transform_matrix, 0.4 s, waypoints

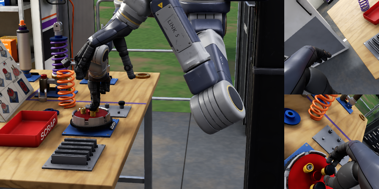R 465 -136 89, 0 -1 -100, 19 -98 1, 25, tips 13 26 124, 24 67 125, 6 66 124, -10 41 56, -22 41 51. L 305 370 328, 0 0 -100, -100 0 0, 96, tips 15 12 123, 21 -106 124, 4 -106 125, -13 -107 122, -28 -104 102. Base. Camera 61 1433 603, 14 -95 -29, -99 -15 -1
right matrix: 0.982 0.190 0.002 0.465 0.190 -0.982 -0.008 -0.136 0.000 0.009 -1.000 0.089; gripper: 0.025; thumb: 0.013 0.026 0.124; index: 0.024 0.067 0.125; middle: 0.006 0.066 0.124; ring: -0.010 0.041 0.056; little: -0.022 0.041 0.051
left matrix: 0.000 -1.000 -0.002 0.305 -1.000 0.000 -0.002 0.370 0.002 0.002 -1.000 0.328; gripper: 0.096; thumb: 0.015 0.012 0.123; index: 0.021 -0.106 0.124; middle: 0.004 -0.106 0.125; ring: -0.013 -0.107 0.122; little: -0.028 -0.104 0.102
base: 0.000 0.000 0.000

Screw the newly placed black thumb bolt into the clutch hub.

right matrix: 0.476 0.880 0.000 0.464 0.880 -0.476 0.000 -0.137 0.000 0.000 -1.000 0.089; gripper: 0.027; thumb: 0.013 0.025 0.124; middle: 0.006 0.068 0.125; ring: -0.010 0.040 0.064; little: -0.021 0.040 0.056
